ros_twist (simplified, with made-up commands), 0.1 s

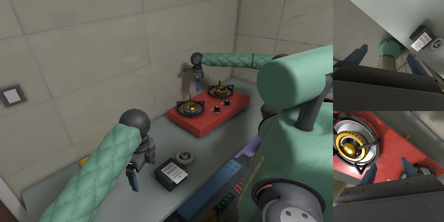R 567 -749 199, -2 1 -100, 32 -95 -2, 68. L 486 145 319, 0 0 -100, 0 -100 0, 110. Base. Camera 193 522 863, 38 -75 -54, -91 -40 -7

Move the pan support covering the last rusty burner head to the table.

right_twist: {linear: {x: -0.109, y: -0.216, z: 0.008}, angular: {x: 0.04, y: -0.09, z: 0.00}}
right_gripper: {position: 0.068}
left_twist: {linear: {x: 0.000, y: 0.000, z: 0.000}, angular: {x: 0.00, y: 0.00, z: 0.00}}
left_gripper: {position: 0.110}
cmd_vel: {linear: {x: 0.000, y: 0.000}, angular: {z: 0.00}}
